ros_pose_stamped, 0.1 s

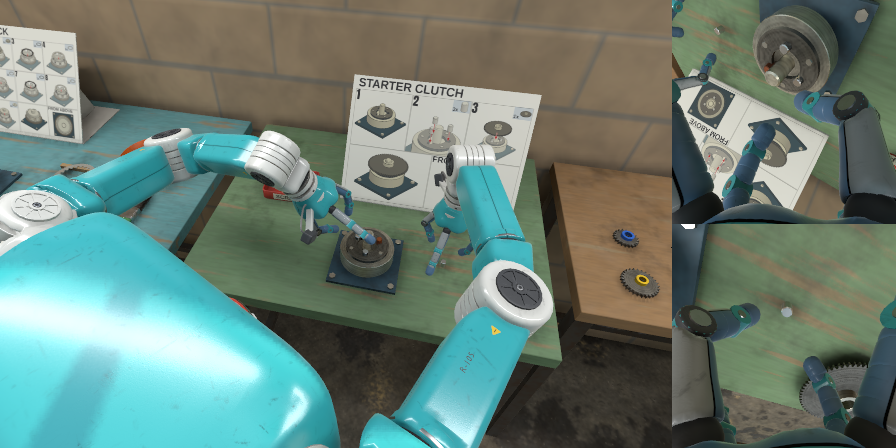R 598 -116 73, 0 0 -100, 10 -99 0, 52, tips 0 -32 123, 96 0 109, 0 33 123, -92 0 112. L 451 52 160, 47 -27 -84, -85 11 -51, 26, tips 0 20 123, 96 0 109, 0 -19 123, -96 0 109. Base. Camera -4 -297 756, 54 43 -73, 62 -78 0
right_pose: {position: {x: 0.5983, y: -0.1161, z: 0.0731}, orientation: {x: 0.999, y: 0.052, z: 0.000, w: 0.000}}
right_gripper: {position: 0.0516}
right_thumb: {thumb_x: 0.0000, thumb_y: -0.0324, thumb_z: 0.1225}
right_index: {index_x: 0.0961, index_y: 0.0000, index_z: 0.1087}
right_middle: {middle_x: 0.0000, middle_y: 0.0327, middle_z: 0.1229}
right_ring: {ring_x: -0.0917, ring_y: 0.0000, ring_z: 0.1124}
left_pose: {position: {x: 0.4506, y: 0.0524, z: 0.1603}, orientation: {x: -0.614, y: 0.737, z: -0.265, w: 0.101}}
left_gripper: {position: 0.0255}
left_thumb: {thumb_x: 0.0000, thumb_y: 0.0197, thumb_z: 0.1232}
left_index: {index_x: 0.0958, index_y: 0.0000, index_z: 0.1087}
left_middle: {middle_x: 0.0000, middle_y: -0.0193, middle_z: 0.1232}
left_ring: {ring_x: -0.0958, ring_y: 0.0000, ring_z: 0.1087}
base: {forward: 0.0000, left: 0.0000, turn_left: 0.000}

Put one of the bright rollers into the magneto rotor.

right_pose: {position: {x: 0.5986, y: -0.1167, z: 0.0702}, orientation: {x: 0.999, y: 0.052, z: 0.000, w: 0.000}}
right_gripper: {position: 0.0481}
right_thumb: {thumb_x: 0.0000, thumb_y: -0.0289, thumb_z: 0.1225}
right_index: {index_x: 0.0956, index_y: 0.0000, index_z: 0.1082}
right_middle: {middle_x: 0.0000, middle_y: 0.0286, middle_z: 0.1229}
right_ring: {ring_x: -0.0953, ring_y: 0.0000, ring_z: 0.1091}
left_gripper: {position: 0.0259}
left_thumb: {thumb_x: 0.0000, thumb_y: 0.0194, thumb_z: 0.1229}
left_index: {index_x: 0.0962, index_y: 0.0000, index_z: 0.1081}
left_middle: {middle_x: 0.0000, middle_y: -0.0196, middle_z: 0.1234}
left_ring: {ring_x: -0.0962, ring_y: 0.0000, ring_z: 0.1081}
